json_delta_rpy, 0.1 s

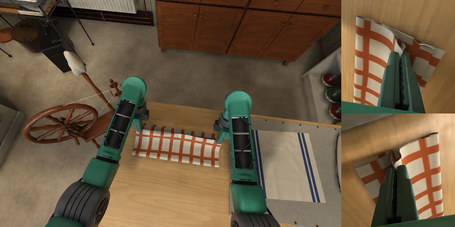R 422 -184 886, -42 0 -91, -91 1 42, 2. L 423 178 886, -42 -1 -91, 91 0 -42, 2. Base. Camera 255 8 1602, 36 5 -93, 15 -99 0

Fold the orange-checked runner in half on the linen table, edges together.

{"right": {"position": {"x": 1.9, "y": -0.1, "z": -2.0}, "rotation": {"roll": 0.0, "pitch": 0.4, "yaw": 0.0}, "grip": 0.00}, "left": {"position": {"x": 1.5, "y": 0.4, "z": -2.0}, "rotation": {"roll": -0.1, "pitch": 0.3, "yaw": 0.0}, "grip": 0.00}}
